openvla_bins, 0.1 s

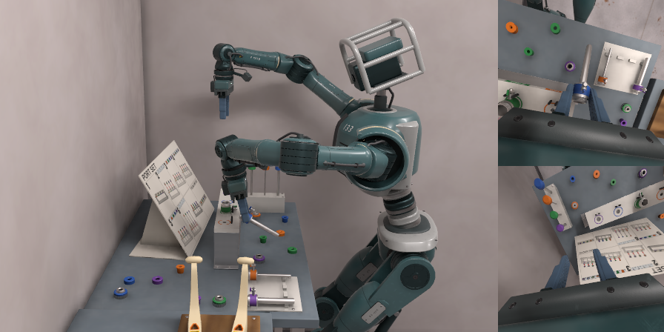R -85 -180 1882, -1 96 29, -15 29 -95, 45. L -9 143 1569, 23 93 29, 0 29 -96, 29. Base. Camera 1525, 2 -96 -29

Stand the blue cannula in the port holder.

128 128 128 128 128 128 104 126 109 142 129 123 144 43 128 128 128
